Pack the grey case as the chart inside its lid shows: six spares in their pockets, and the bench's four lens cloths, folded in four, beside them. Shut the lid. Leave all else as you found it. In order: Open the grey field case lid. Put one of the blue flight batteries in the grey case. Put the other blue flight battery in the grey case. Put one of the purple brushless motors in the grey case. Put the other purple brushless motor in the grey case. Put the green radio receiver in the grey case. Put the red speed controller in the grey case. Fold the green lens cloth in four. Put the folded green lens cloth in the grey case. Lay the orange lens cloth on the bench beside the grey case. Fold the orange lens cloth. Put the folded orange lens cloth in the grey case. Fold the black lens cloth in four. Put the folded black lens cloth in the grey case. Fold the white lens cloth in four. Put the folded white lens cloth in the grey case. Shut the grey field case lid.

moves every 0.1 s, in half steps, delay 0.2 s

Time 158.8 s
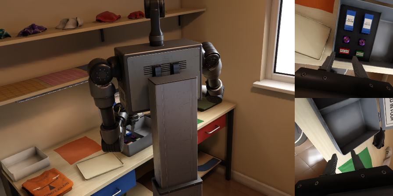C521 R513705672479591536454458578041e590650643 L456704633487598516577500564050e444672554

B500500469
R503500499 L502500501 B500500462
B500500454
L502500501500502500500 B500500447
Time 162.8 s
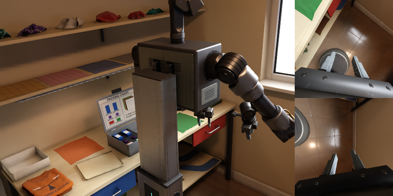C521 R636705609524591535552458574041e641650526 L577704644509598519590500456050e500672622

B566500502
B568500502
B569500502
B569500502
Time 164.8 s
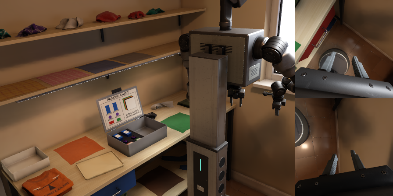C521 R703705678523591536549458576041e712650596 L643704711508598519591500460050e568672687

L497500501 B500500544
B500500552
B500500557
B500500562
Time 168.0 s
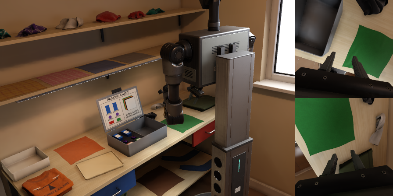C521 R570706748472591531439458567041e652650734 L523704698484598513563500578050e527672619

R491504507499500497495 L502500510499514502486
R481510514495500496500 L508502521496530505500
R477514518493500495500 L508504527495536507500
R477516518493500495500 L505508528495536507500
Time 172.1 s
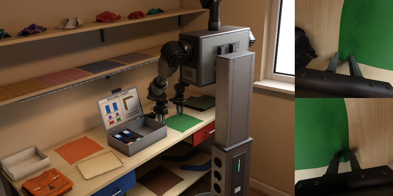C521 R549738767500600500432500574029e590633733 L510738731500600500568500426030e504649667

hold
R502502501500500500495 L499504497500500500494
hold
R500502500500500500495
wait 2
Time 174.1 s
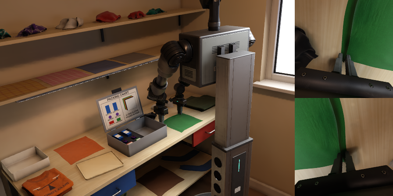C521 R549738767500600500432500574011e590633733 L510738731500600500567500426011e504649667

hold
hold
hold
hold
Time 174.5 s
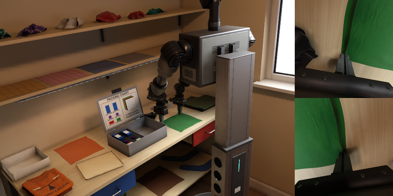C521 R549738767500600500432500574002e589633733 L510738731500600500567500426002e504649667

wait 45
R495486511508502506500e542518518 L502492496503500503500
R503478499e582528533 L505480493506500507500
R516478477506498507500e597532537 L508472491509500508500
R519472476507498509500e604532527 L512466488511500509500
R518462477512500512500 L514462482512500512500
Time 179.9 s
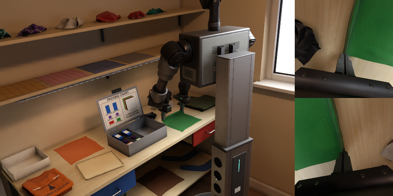C521 R553728762489598513434483573002e618642741 L514728727489599513566517427002e502659653

R528476471513500514500 L529478469513500514500
R529478469513500514500 L528480466516500513500
R530486465514500513500 L529486467514500513500
R530490465516500513500 L529490467514500513500
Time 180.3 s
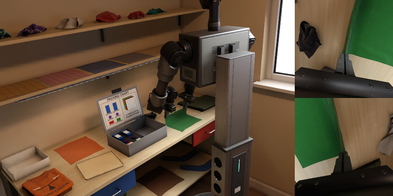C521 R558722757479595523436469570002e635646740 L519722721479595523564531429002e501663644

R529496467516500513500 L529496467514500513500
R530500465514498513500 L530500465514500513500
R530506465514498513500 L529506467514500513500
R529510467513500514500 L529512467514500513500
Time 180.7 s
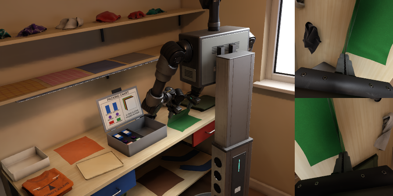C521 R565721749471590533440456566002e650648738 L526721714470590533560544434002e494662640

R529516469512500512500 L527518468511500511500
R528520471511500511500 L527522468509500508500
R524524473 L525524472
R523526477503502503500 L522528474
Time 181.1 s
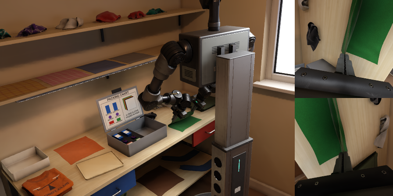C521 R571723742463584540443445561002e660646737 L531723707463583541556555439002e489657647

R518530479 L519532476
R518534479 L518534479
R513534484 L514534482
R512534488 L511534485
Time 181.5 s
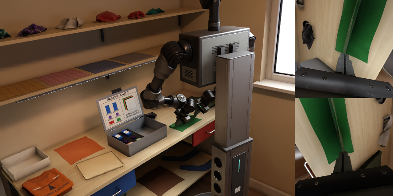C521 R575729737461582542445443561002e662647735 L536729702462582542556557440002e491656651

R508526492 L508524492
R503510497
L501502498
L499500497
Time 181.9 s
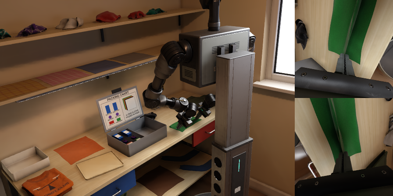C521 R578735735461582542445443561002e662650732 L538735700462582542556557440002e494656653

hold
hold
hold
R500494500500500500534 L500494500501500503534
R500488500 L500488500
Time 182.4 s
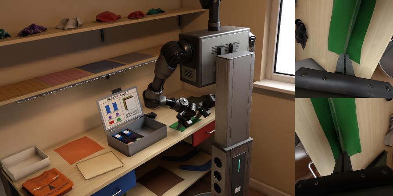C521 R578735735461582542445443561002e662650732 L538735699462582542556557439002e495656653

R500488500 L500488500500500500500
R500490500 L500490500
R498492499
R500494500e497494507 L501494498
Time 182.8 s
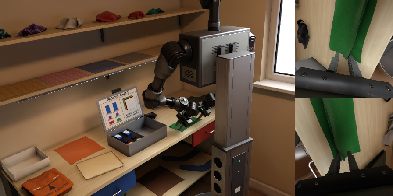C521 R578733735461582542445443561029e662650732 L538733699461582542555557440035e494656652

R505486493 L506484492
R513472486 L513472484
R521460476 L520460478
R524454475 L524454475501498498500
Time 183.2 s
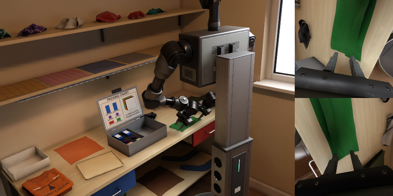C521 R578731734461582542445443561036e662648733 L539731698462582542555557440036e494656651

R523460488499500497500 L515462485501488492500
R518470503497500497500 L506476496503478484500
R517476512497500497500 L499484502502472479500
R516478513497500497500 L498484504503472477500
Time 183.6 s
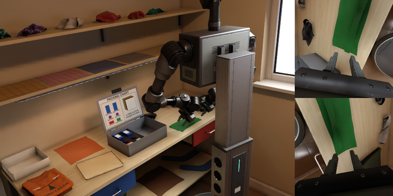C521 R583722731462583542444444561036e667646734 L543722695463583541561555443036e494659645

R519478512495500496500 L499484502503470477500
R519476512495500496500 L501482503503470477500
R519476512495500496500 L503482503503472477500
R517476512494500498500 L501482503503472477500
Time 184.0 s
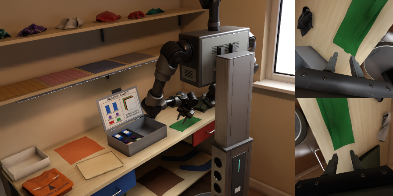C521 R587717734464585539443447563036e672641737 L543719695469588535580544459036e494662638

R517478512494500498500 L501482503503472477500
R518478510495500496500 L500482504503470477500
R518476510495500496500 L500482504505470478500
R517478512497500497500 L501484503504472480500
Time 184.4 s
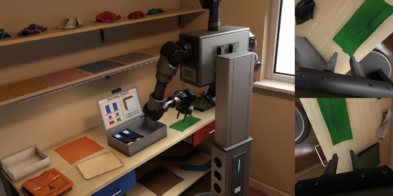C521 R590712736466587536442450564036e677636739 L543715696477592531593530478036e497666629

R511488509 L501490503503484488500
R506496502499500497500
hold
L498500499500500500500
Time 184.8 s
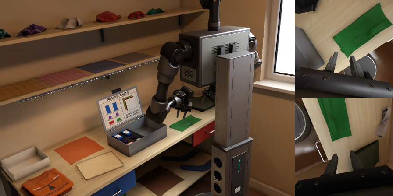C521 R593709738468588535441453565036e679632741 L543713696483594530598520493036e501668623

hold
hold
R492508503496514500497 L496504505497492497497
R483514508488528502500e454518511 L492510509496484494500
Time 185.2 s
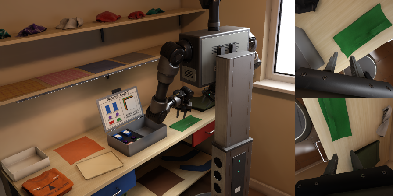C521 R593709738469588535440453565036e678632741 L543713696483594530598520493036e501668623

R480516511487534501500e441522512 L491514511494480493500
R480516511487536499500 L489512515496480494500
R481516509487536499500 L488512512496482494500
R483516508487536499500 L491512511496482494500
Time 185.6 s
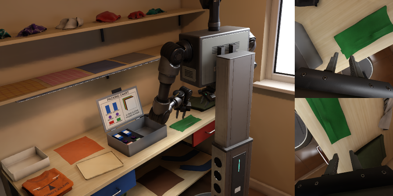C521 R590711739474591534454458578033e671635743 L541715698484595525599516504033e505670622

R484516506487536499500 L491512511496480494500
R483516508489534500500 L490512513496480494500
R482518507488534502500 L490512513494482493500
R482518507487536501500e452504506 L490512513494482493500
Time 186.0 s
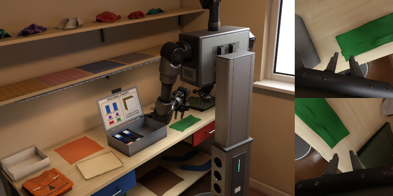C521 R586714741483593531476465591033e659641742 L539717701485597520598511517033e510671622

R482516507487536499500e448494515 L491512511496480494500
R479514508487534499500e448488519 L491512511496480494500
R480516507487534501500e456488516 L490512513496480494500
R480514507487536501500e458486517 L490512513496482494500
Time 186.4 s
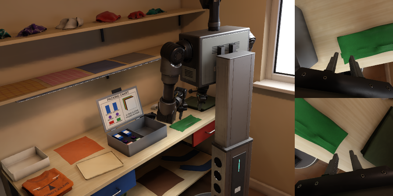C521 R582718743490596526500474597033e649642743 L537720704488598514595507530033e515671623

R482514507489536500500e459486515 L491512511496482494500
R480514507489534500500e460484513 L491512511494480493500
R480514507487534501500e465486511 L491512511494480493500
R480514507487534501500e470494505 L490512513496482494500
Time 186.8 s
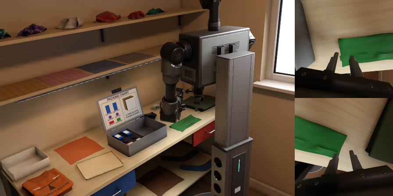C521 R578721744495598519525482595033e640640746 L535723706491599510590504543033e520671625

R479514508487534501500 L490512513496482494500
R480514507488534502500 L492510514496480494500
R480514507488534502500 L492510514496480494500
R478516506488534502500 L490512513496482494500
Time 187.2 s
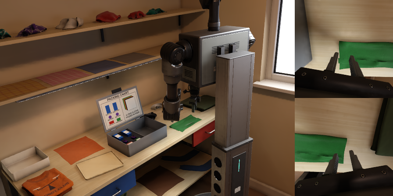C521 R574724746499599511548491587033e633638747 L533725709495600505584502555033e524671629

R480514507489534500500 L491512511494482493500
R480516507489532500500 L490514513494482493500
R482532512491520501500 L487530514497488497500
R483548514497508501500 L487546516
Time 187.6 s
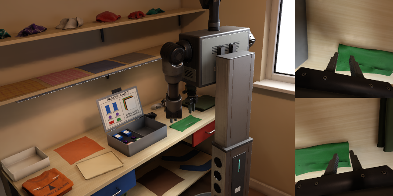C521 R569727747500600502568498573033e628640745 L531728712499600501575500566033e527670633

R491544511 L492544509
R496530505 L498530506
R500520500 L500520500
R501516498 L501514498
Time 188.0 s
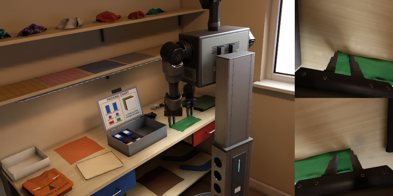C521 R567736750500600500573500568033e623642742 L529736714500600500573500569033e528669637

R501508498 L501508498
hold
hold
hold
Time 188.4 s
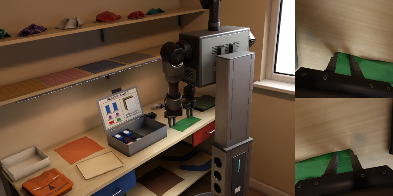C521 R567738749500600500573500569033e622643741 L529738714500600500573500569033e528668638

R498502499500500500495 L502502501500500500495
R497502497500500500490 L505502504500500500490
R495502496 L507502505
R495502496500500500493 L505502504500500500490
R495502496 L505502504500500500494
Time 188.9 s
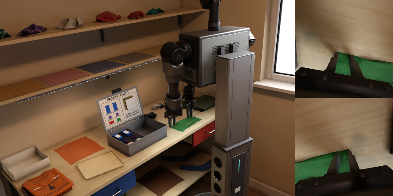C521 R566738749500600501573500569024e622643741 L530738715500600500573500569026e528668638

R496502494498500499495 L505502504500500500490
R496502494 L505502504
R495502496500500500496 L503502503500500500495
R495502496 L505502504
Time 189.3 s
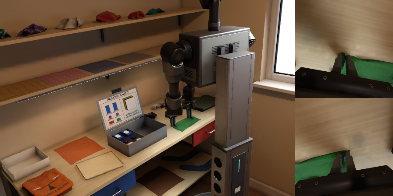C521 R565738748500600500573500569013e621643740 L531738716500600500573500569014e528668639

R495502496500500500495 L505502504500500500495
R493502495 L505502504e494498504
R495502496 L503502503e491498505
hold
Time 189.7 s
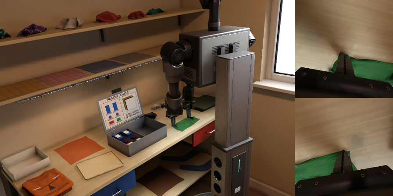C521 R564738747500600500573500568004e620643740 L532738717500600500573500568002e529668640

hold
hold
R501494498 L500494500
R501484498501500503500 L501484498
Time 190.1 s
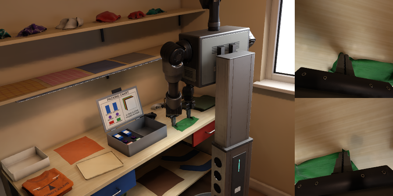C521 R564738747500600500573500568002e619643740 L532738717500600500573500568002e528667641

R502468496506500507500 L502468496505500504500
R505452493511500511500 L505454493511500511500
R512438488514500513500 L512440488515500515500
R518432484517500516500 L517432481517500516500
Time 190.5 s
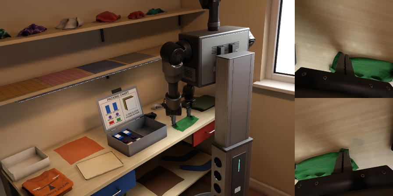C521 R564734746497600503573500569002e623643741 L532734717498600502573500569002e527668639

R524430475519500517500 L524428475519500517500
R529430467520500519500 L529428469521500518500
R534430462520500519500 L535430463520500519500
R538430457520500519500e553480514 L538430457520500519500
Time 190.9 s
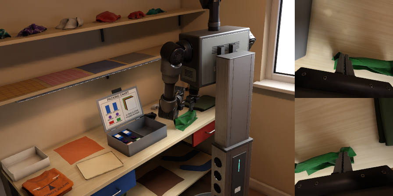C521 R568719742486598515573500568002e637643743 L536719712485598516573500569002e518670632

R537432459519500517500e529462530 L537434459517500516500
R533440464516500513500e500458535 L531442463514500513500
R524456475509500508500e483466530 L521454476509500508500
R513472486505500504500e475476522 L510470487504500506500
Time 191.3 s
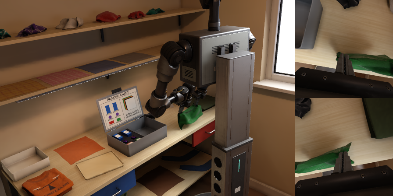C521 R576705734473592529573500569002e648639746 L544705704473592529573500568002e500665638

R504486495 L504486495
hold
hold
hold
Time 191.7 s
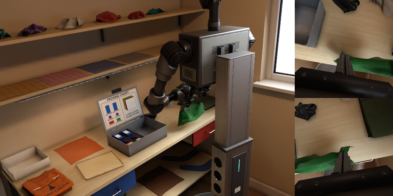C521 R578700731470590532573500569002e644634751 L546700701470590532573500568002e498662643

hold
hold
hold
hold
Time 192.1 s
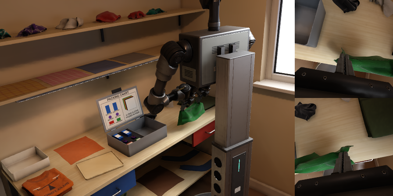C521 R578700731470590532573500569002e644634751 L546700701470590532573500568002e498662643

L500498500
hold
hold
hold
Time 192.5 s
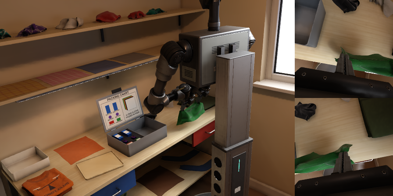C521 R578700731470590532573500569002e644634751 L546700701470590532573500568002e498662643

hold
hold
hold
hold
